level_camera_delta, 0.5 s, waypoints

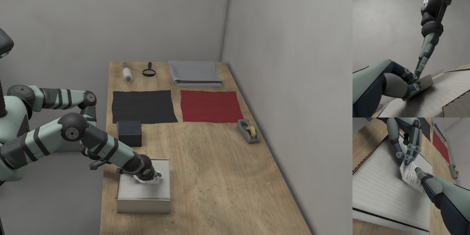R -51 1072 1122, -3 99 -12, 31 12 94, 24, tips 47 87 62, 22 120 81, 4 128 85, -15 122 82. L -96 1059 1204, 69 55 -48, -63 77 -2, 0, tips 13 -33 104, 20 -42 105, 6 -41 106, -8 -36 47. Base. Camera 2041, 3 55 84, 100 -6 0

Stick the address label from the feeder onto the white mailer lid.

R500526501500500500500t500500500i500501500m500501499 L499500499500500500500t500499500i500500500m500500500r500501501 B500500500
